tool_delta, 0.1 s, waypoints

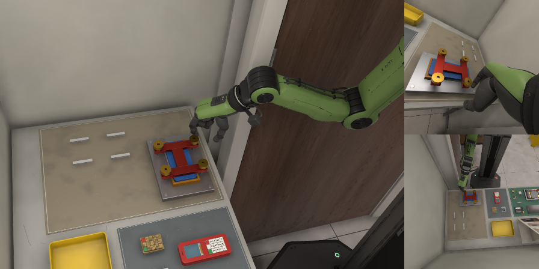R 102 826 733, 0 100 0, -98 0 20, 22, tips 15 21 124, 14 74 125, 6 43 74, -10 40 66. Base. Camera 1706, 8 74 66, 99 -11 0

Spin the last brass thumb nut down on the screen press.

R513487500500500497498t500501500i501494499m500500499r500500500 B500500500
